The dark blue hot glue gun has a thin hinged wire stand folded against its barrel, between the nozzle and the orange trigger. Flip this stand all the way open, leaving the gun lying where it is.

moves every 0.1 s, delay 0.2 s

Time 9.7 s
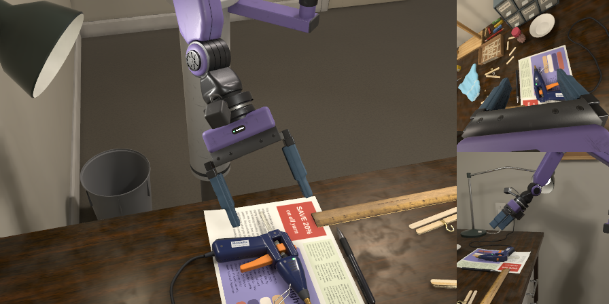C542 R515619352539569439408531476094e476526423

done
